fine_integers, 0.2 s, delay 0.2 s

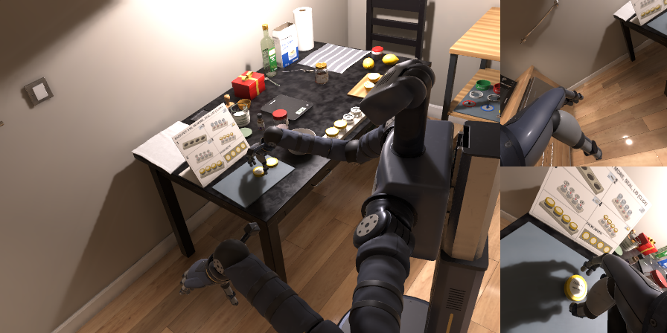R 633 -338 788, 1 -1 -100, 88 -48 1, 66, tips 15 6 124, 24 87 125, 6 87 125, -10 40 66, -21 39 60. L 431 399 1028, 0 0 -100, -99 17 0, 96, tips 15 12 123, 21 -106 124, 4 -106 125, -13 -107 122, -28 -104 102. Base. Camera -2 894 1875, 38 -69 -61, -92 -37 -15
63284,-33761,78794,26970,15903,61,6628,1534,590,12401,2371,8749,12547,604,8687,12502,-980,4033,6608,-2128,3927,5973,43054,39941,102808,-20233,24031,-14,9600,1512,1200,12309,2107,-10568,12423,400,-10622,12529,-1251,-10688,12155,-2813,-10440,10220,0,0,0

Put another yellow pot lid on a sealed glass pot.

63306,-33735,77550,26970,15906,66,6633,1538,598,12403,2364,8775,12528,601,8705,12505,-983,4039,6644,-2114,3854,5987,43054,39938,102806,-20231,24032,-16,9600,1512,1200,12309,2107,-10568,12423,400,-10622,12529,-1251,-10688,12155,-2813,-10440,10220,0,-10,-2
